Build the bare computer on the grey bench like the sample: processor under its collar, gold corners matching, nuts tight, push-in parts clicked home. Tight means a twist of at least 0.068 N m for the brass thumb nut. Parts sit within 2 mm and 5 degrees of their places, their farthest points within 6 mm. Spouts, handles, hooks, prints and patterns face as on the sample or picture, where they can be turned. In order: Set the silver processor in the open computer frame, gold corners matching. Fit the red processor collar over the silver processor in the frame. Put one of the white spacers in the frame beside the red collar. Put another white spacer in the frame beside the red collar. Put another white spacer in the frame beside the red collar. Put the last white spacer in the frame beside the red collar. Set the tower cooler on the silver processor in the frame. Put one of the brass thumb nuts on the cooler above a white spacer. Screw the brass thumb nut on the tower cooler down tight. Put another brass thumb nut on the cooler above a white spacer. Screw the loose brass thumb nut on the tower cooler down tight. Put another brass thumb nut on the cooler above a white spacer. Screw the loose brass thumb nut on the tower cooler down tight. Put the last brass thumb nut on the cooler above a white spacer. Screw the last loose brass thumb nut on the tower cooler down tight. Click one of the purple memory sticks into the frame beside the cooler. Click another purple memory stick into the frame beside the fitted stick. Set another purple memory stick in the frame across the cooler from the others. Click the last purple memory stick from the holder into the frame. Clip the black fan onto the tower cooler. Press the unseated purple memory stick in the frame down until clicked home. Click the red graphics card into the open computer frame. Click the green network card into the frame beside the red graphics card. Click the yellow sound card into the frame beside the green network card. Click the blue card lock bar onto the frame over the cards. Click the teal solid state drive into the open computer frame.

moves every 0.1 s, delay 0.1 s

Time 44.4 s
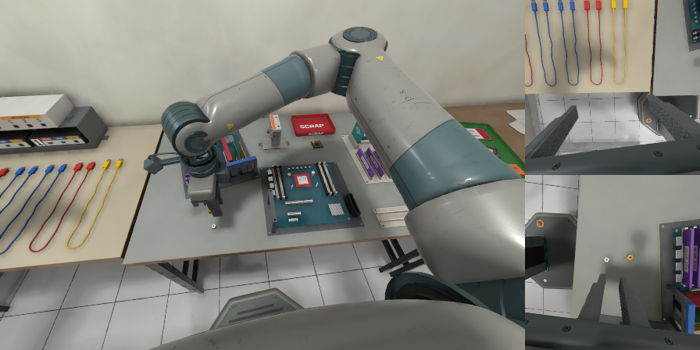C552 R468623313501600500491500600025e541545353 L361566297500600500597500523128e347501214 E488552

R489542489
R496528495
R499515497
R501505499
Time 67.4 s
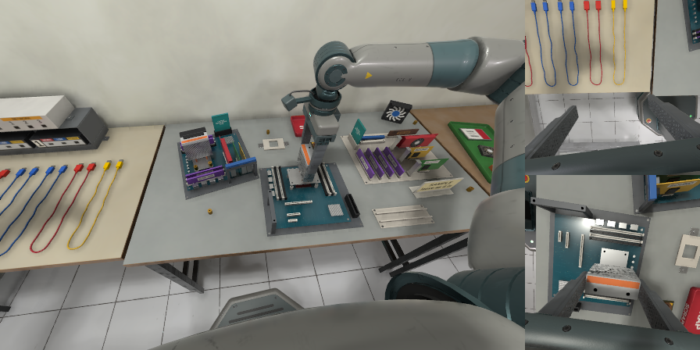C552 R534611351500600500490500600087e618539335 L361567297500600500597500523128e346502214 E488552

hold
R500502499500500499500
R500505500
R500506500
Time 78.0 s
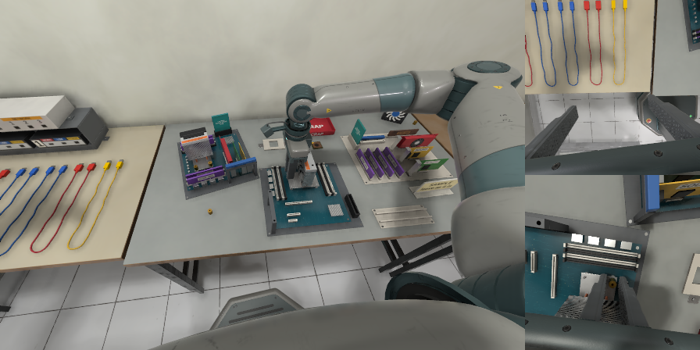C552 R523634356500600500490500600016e606552343 L361567297500600500597500523128e346502214 E488552

R502499499
R506499498
R508499500
R509499504
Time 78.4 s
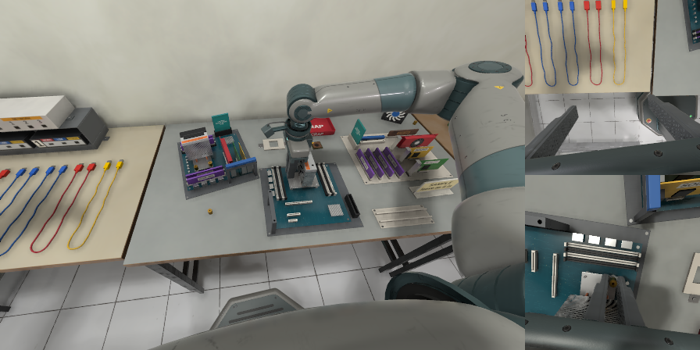C552 R524634356500600500490500600016e607552343 L361567297500600500597500523128e346502214 E488552

R501500506
R488500504
R482500499
R484499493
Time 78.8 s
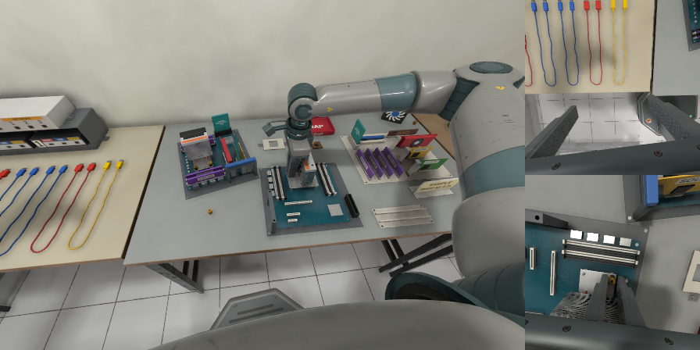C552 R523634357500600500490500599017e605553344 L361567297500600500597500523128e345502214 E488552

R498499492
R514499494
R521499499
R517499505
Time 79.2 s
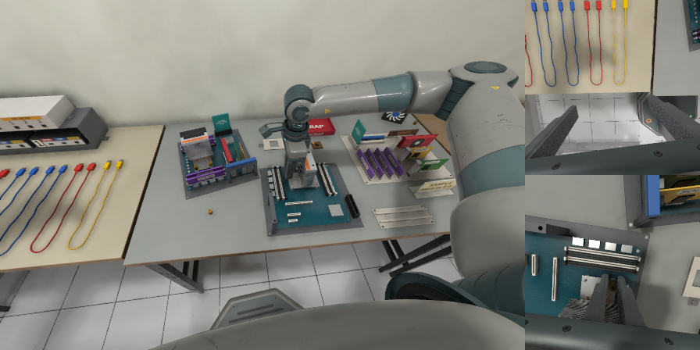C552 R524634356500600501490499599017e607553342 L361567297500600500597500523128e346502213 E488552

R504500507
R487500506
R480500499
R484499494e487497507
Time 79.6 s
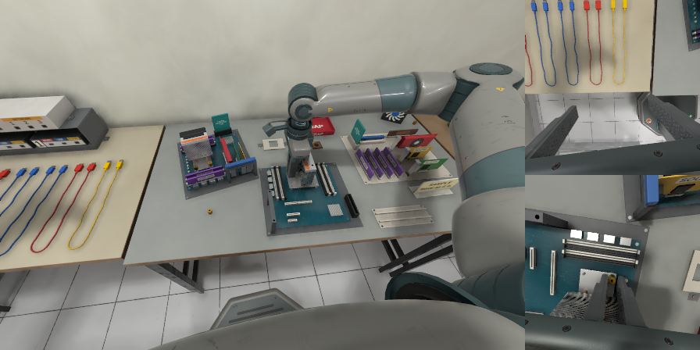C552 R523634357500600500490501599017e605553344 L361567297500600500597500523128e345502214 E488552

R498499492
R514499494
R521499499
R517499505
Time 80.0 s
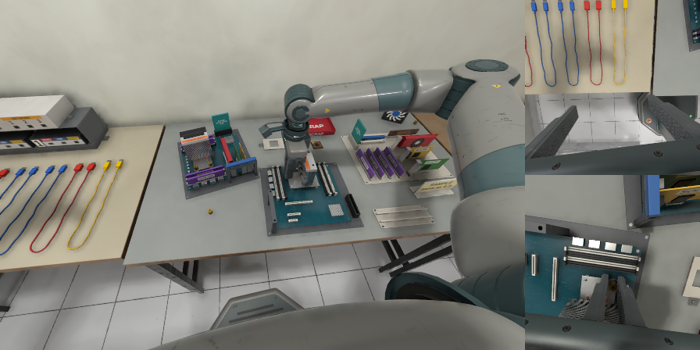C552 R524633356500600501490499599017e607552342 L361567297500600500597500523128e346502213 E488552

R504499507
R487499506
R480500499
R484500493
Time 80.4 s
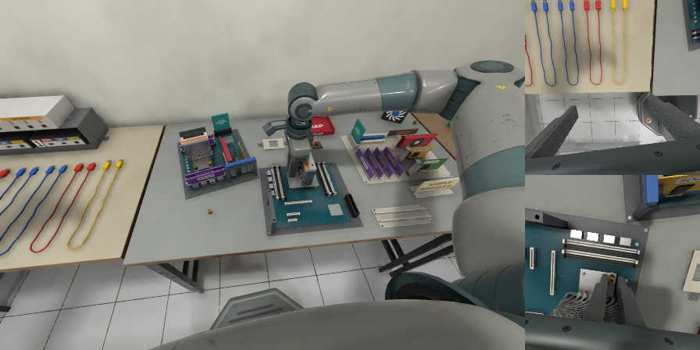C552 R523633357500600499490501599017e605552344 L361567297500600500597500523128e345502214 E488552

R498499492
R514499494
R521499499
R517499506
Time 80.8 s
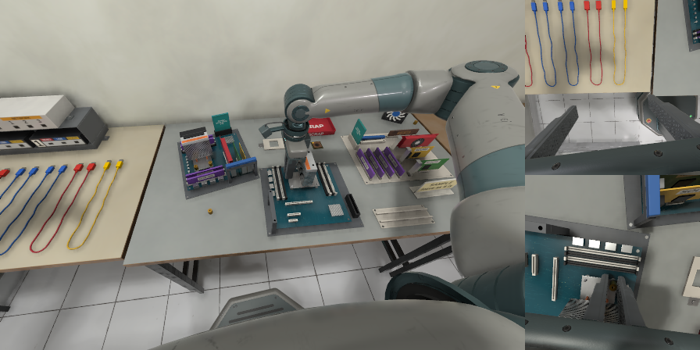C552 R524633356500600500490500599017e607552342 L361567297500600500597500523128e346502213 E488552

R504499507
R487499506
R480500499
R484499494e486499507
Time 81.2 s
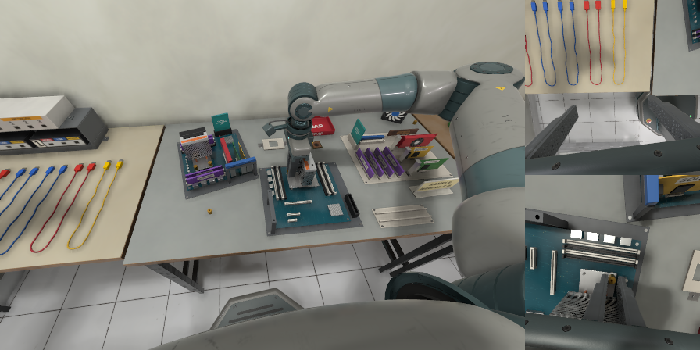C552 R523634357500600500490501599017e605553344 L361567297500600500597500523128e345502214 E488552

R498499492e498497501
R515499493
R521499499
R517499506
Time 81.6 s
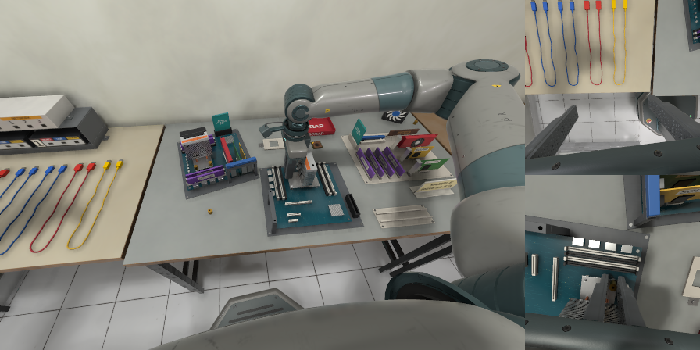C552 R524633356500600501490499599017e607552342 L361567297500600500597500523128e346501213 E488552

R504499507
R487499505
R480500499
R484500493
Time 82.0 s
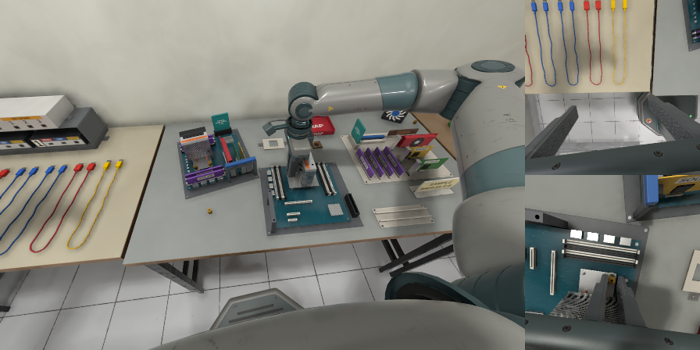C552 R523633357500600500490500599017e605552344 L361567297500600500597500523128e345501214 E488552

R498499492
R514499493
R521499499
R517499506
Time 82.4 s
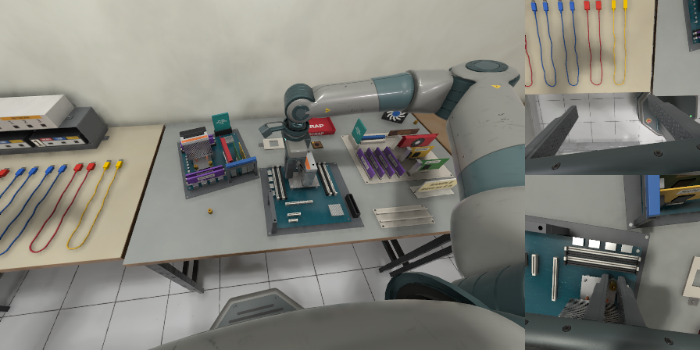C552 R524633356500600501490499599017e607552342 L361567297500600500597500523128e346501213 E488552

R504500507
R487499506
R481500499e483499509
R486499493e488499506
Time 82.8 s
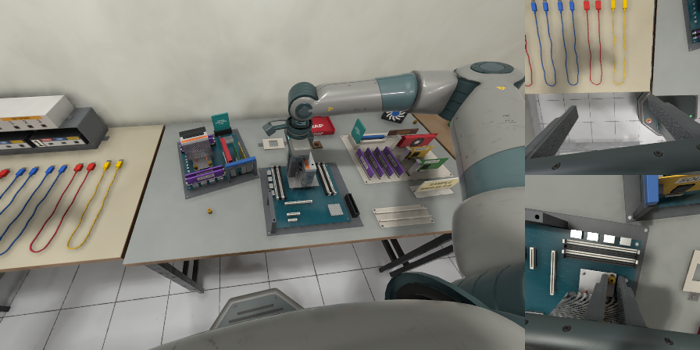C552 R523633357500600500490500599017e605552344 L361567297500600500597500523128e345501214 E488552

R497499493e499497501
R506499497
R509499501
hold
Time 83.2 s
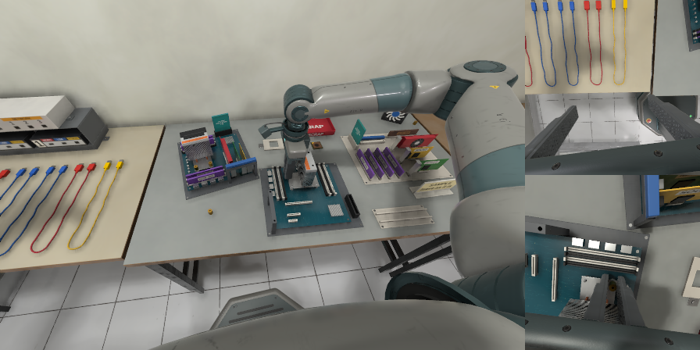C552 R523634356500600500490500600016e605552343 L361567297500600500597500523128e346502214 E488552

hold
hold
hold
hold
R505500498
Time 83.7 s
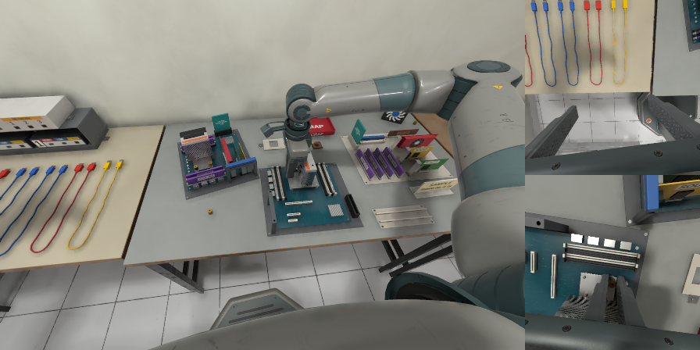C552 R523634356500600500490500600016e606552343 L361567297500600500597500523128e346502214 E488552

R508500497
R509500501
R506499506
R494499506
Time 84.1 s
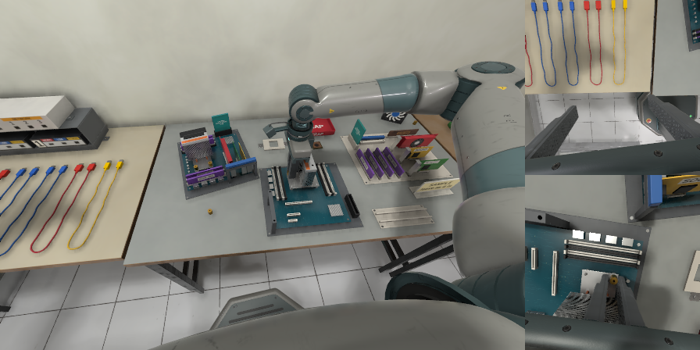C552 R525634357500600500490500599016e608552342 L361567297500600500597500523128e345502214 E488552

R483499502
R482499496
R490499492
R506499492
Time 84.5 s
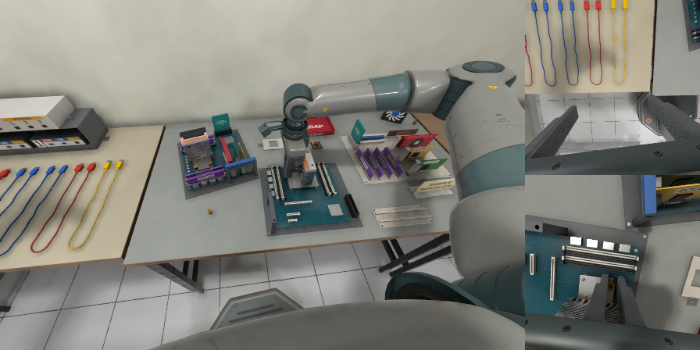C552 R521634356500600500490500600016e604553344 L361567297500600500597500523128e346502214 E488552

R519499495
R520499503
R512499507
R495499507
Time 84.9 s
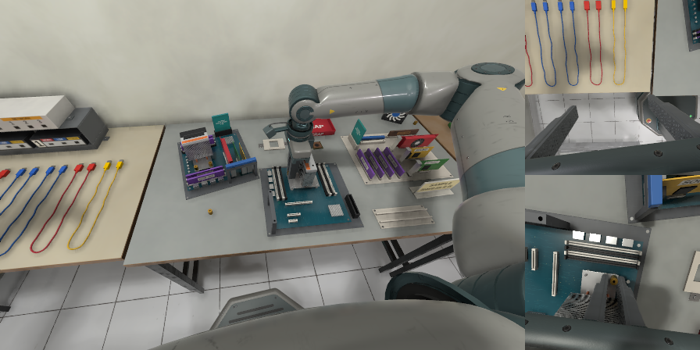C552 R526634356500600500490500599016e608553342 L361567297500600500597500523128e345502214 E488552

R482499503
R481500496e482499509
R489499492e493499504
R506499493e507497497
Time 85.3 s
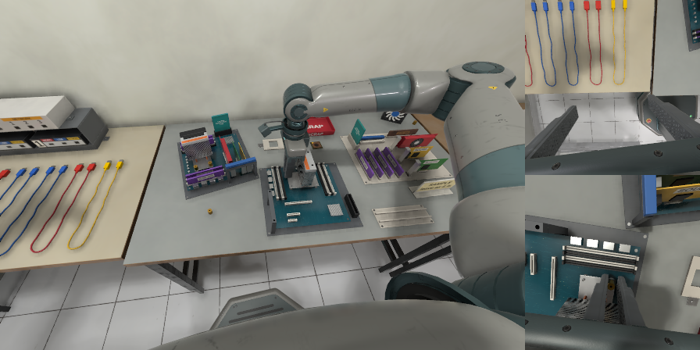C552 R521634356500600500490500600016e604553344 L361567297500600500597500523128e346502214 E488552

R520499495
R520499503
R512499507
R495499506
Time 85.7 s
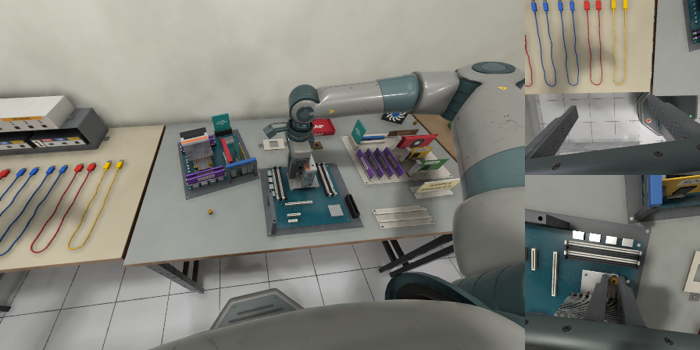C552 R525634357500600500490500599016e608552342 L361567297500600500597500523128e345502214 E488552

R482500503
R481500496
R490499492
R507499492
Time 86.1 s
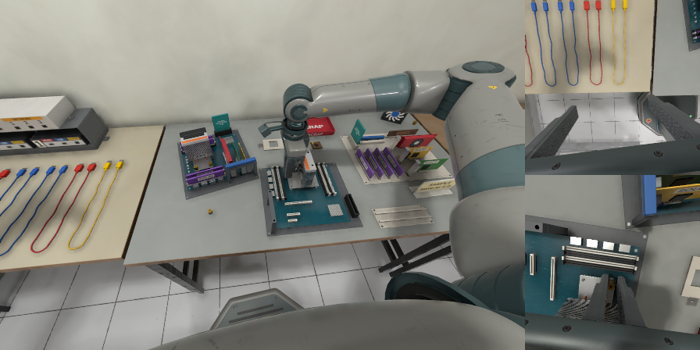C552 R521634356500600500490500600016e604553344 L361568297500600500597500523128e346502214 E488552

R520499496
R520499503
R512499507
R495499506
